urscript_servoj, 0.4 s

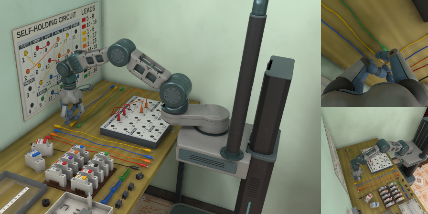R joints -24 20 55 65 9 59 -95, 711 64 3, 0 -8 -100, -1 100 -8, 0, tips 0 28 121, 16 0 158, 0 45 157, -16 0 157. Torso joints 587. Base. Camera -162 1314 870, 29 -83 -47, -93 -36 6
servoj([-0.4104, 0.3469, 0.9637, 1.1423, 0.1651, 1.0383, -1.6588])
rq_move(255)
set_thumb([0.000, 0.028, 0.121])
set_index([0.016, 0.000, 0.158])
set_middle([0.000, 0.045, 0.157])
set_ring([-0.016, 0.000, 0.157])
set_torso([0.587])
set_base([0.000, 0.000, 0.0000])

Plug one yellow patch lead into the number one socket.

servoj([-0.4078, 0.3435, 1.0020, 1.1455, 0.1560, 0.9955, -1.6478])
set_ring([-0.016, 0.000, 0.158])
set_base([0.000, 0.000, 0.0004])
